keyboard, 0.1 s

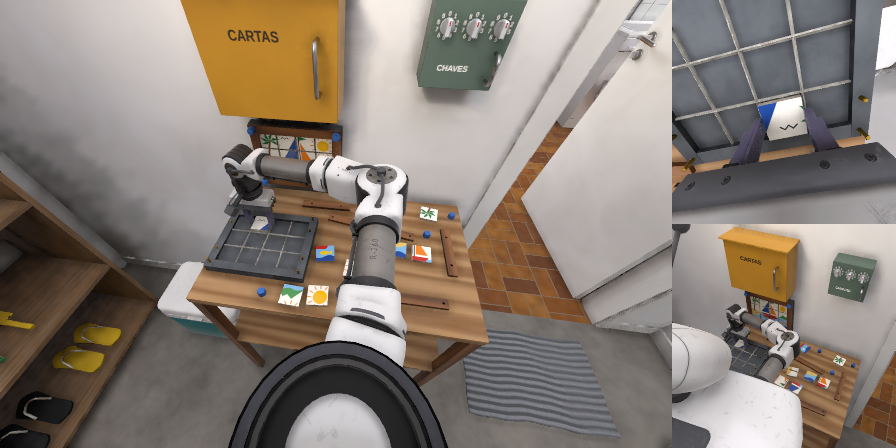R -231 591 519, 0 100 2, -99 0 14, 53. Base. Camera 629, 0 76 65, 100 0 0

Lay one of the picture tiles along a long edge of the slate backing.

> z13
